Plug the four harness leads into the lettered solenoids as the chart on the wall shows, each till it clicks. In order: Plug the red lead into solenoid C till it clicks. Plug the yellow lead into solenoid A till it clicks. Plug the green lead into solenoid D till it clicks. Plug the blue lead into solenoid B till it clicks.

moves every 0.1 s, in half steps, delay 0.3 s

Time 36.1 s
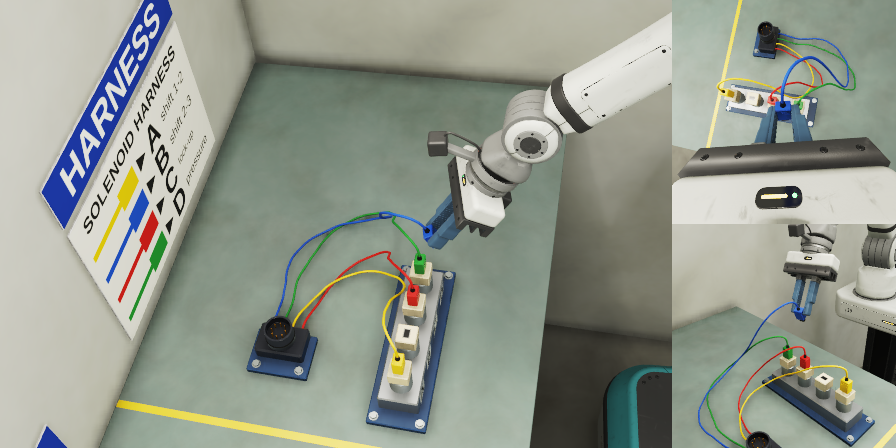C552 R503755425440580493497506600019e615655428

R472576451505524525500
R483582480511528522500
R493570496512526520500
R499546506512522515500
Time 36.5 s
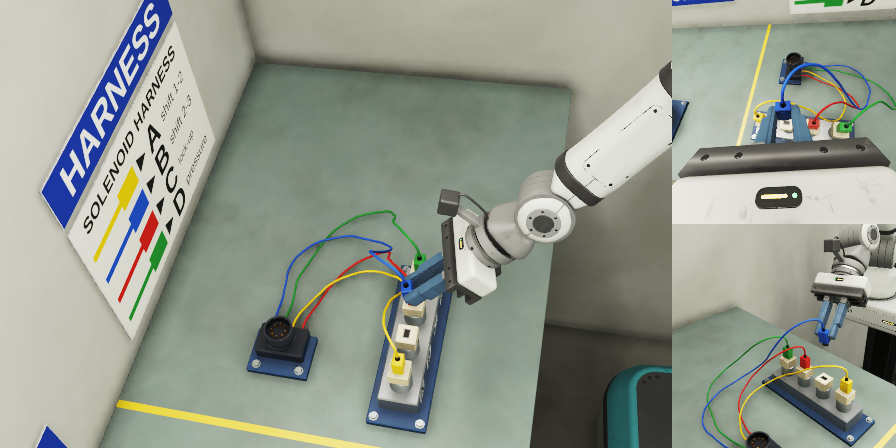C552 R495764409423564501507507599019e604660421

R501528507510516510500
R500514504506508506500
hold
hold
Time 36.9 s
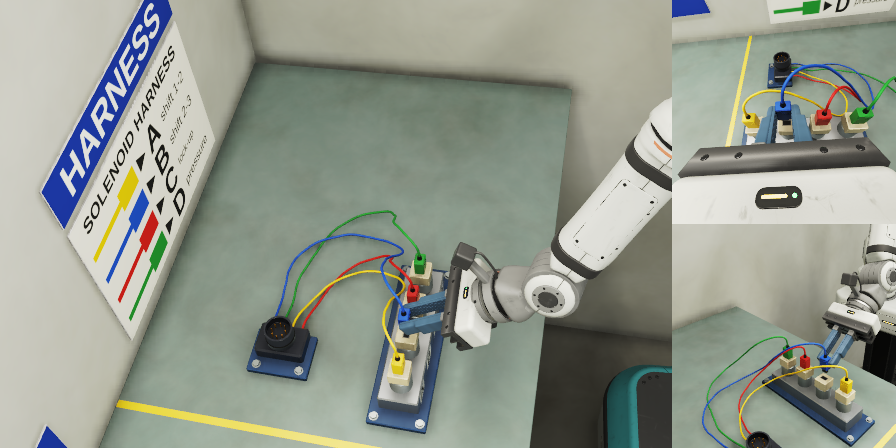C552 R494775409418555517521502598019e594665414

hold
R501506498500502500500
R501514498
R501520498
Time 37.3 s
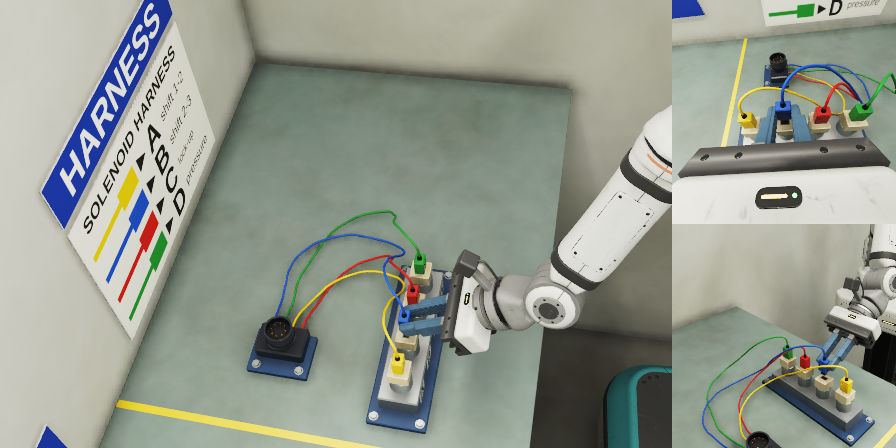C552 R494776409418553519523500597019e591667413

R501520498
R502520501
R500524500501500498500
R500530500500500496500
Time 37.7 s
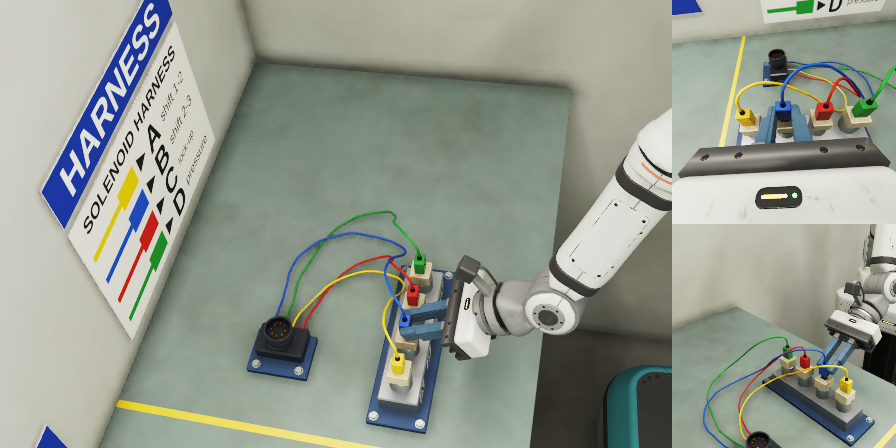C552 R494779409418553520524500597019e589669411

R500534500499500493500
R500536500
R500526500
R500512500
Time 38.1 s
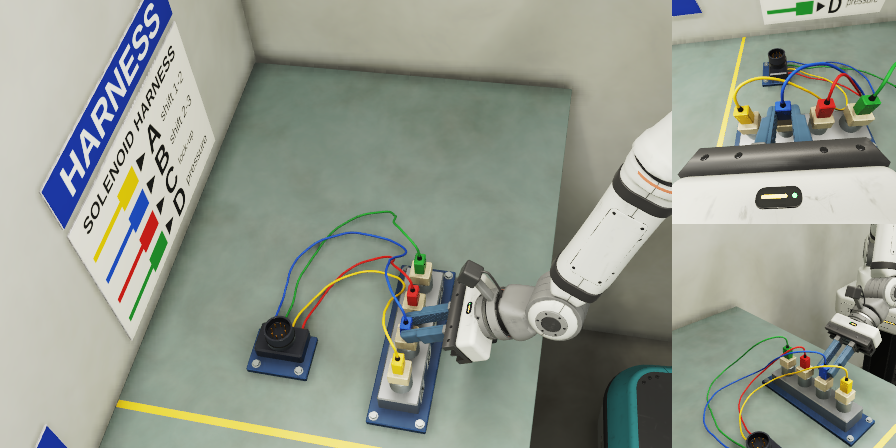C552 R495780409417551521524500597019e587670411

R500500500500498496500
R502496501
hold
hold
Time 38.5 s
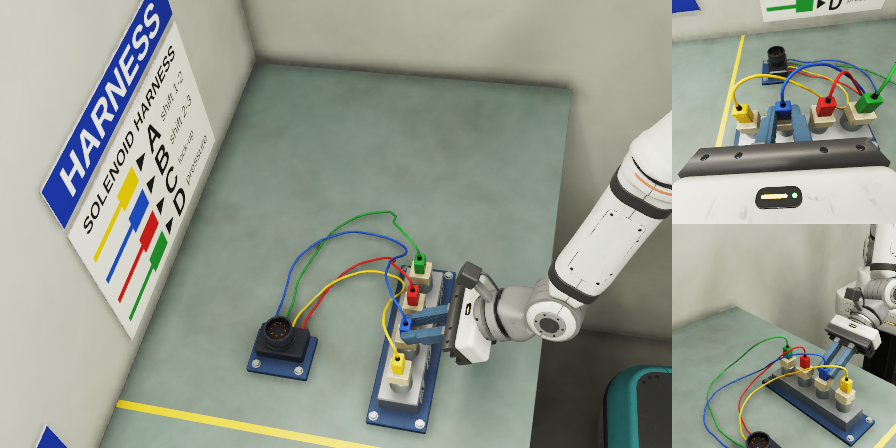C552 R494781409417552521524500597019e587670411

R502496501500500500515
hold
hold
hold
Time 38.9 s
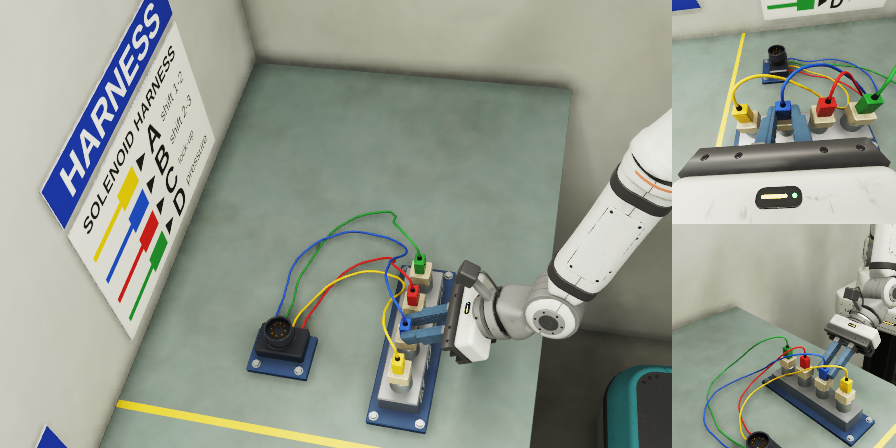C552 R494781409417553520524501597023e588669411

R501500498
R514494496
R530484491500500500505
R553464485
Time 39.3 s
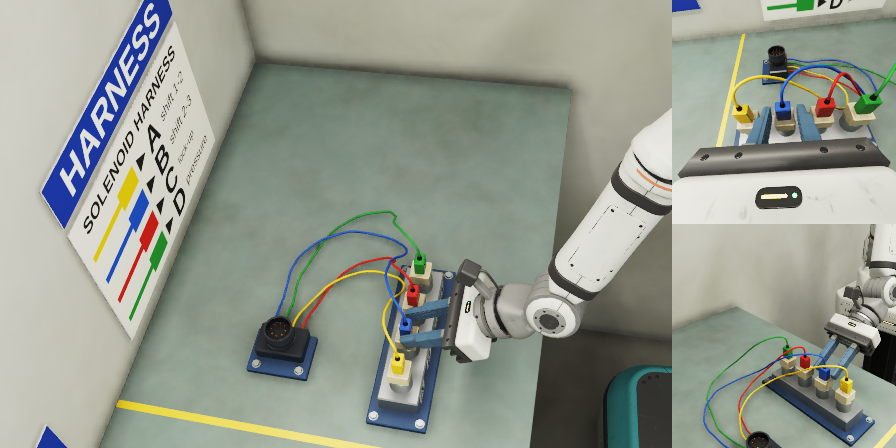C552 R495781409417553520524500597034e588669411

R568444482500500500515
R567424484
R554416488500500500516
R533430493
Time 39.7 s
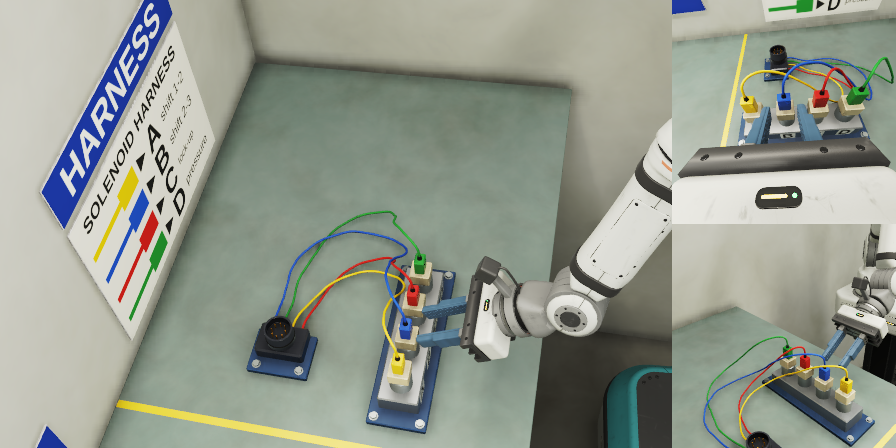C552 R502776407418553520524500597040e594666411

R516452495
R504478497
hold
R500500500
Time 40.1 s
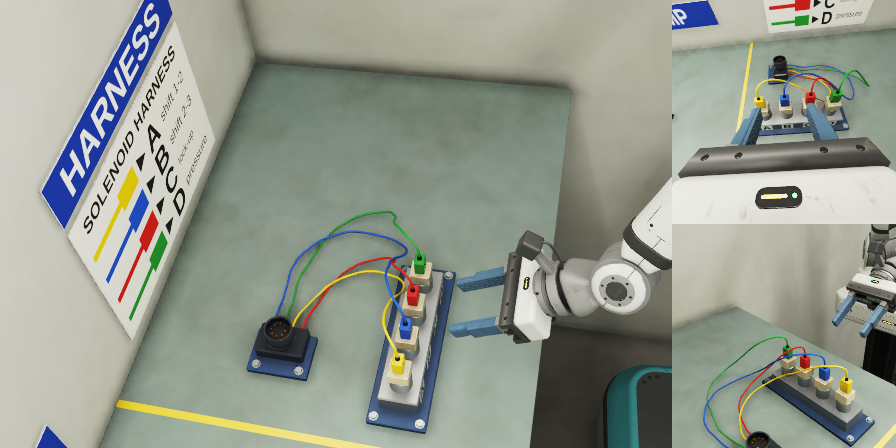C552 R513760404417553520523501597061e615656416

hold
hold
hold
hold
hold
